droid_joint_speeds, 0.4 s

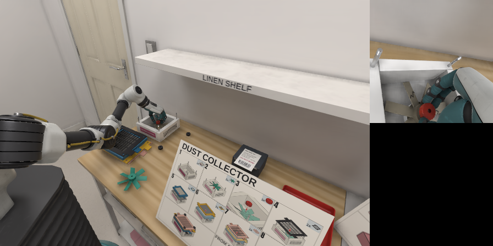R joints 53 4 51 -32 -88 71, 636 -372 62, 0 0 -100, 24 -97 0, 21, tips 16 30 124, 24 65 126, 7 66 125, -10 41 66, -22 39 59. Torso joints 291. Base. Camera -264 -561 647, 83 3 -55, 3 -100 -1

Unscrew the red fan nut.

[-0.41, 0.31, 0.86, 1.12, 0.39, -1.87, 0.98, 0.004, 0.042, -0.018, -0.003, -0.020, -0.008, -0.003, -0.017, -0.007, 0.000, 0.000, -0.010, 0.001, 0.000, -0.006, 0.000, 0.000, 0.000, 0.000]
